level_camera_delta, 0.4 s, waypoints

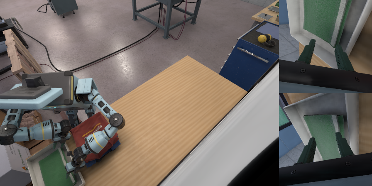R -660 1102 332, -46 76 -46, 62 65 44, 46. L -503 1107 140, -45 76 -46, 63 64 45, 46. Base. Camera 1207, -2 80 60, 100 3 0

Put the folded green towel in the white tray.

R507374468526497468500 L497357466520495463500 B500500500
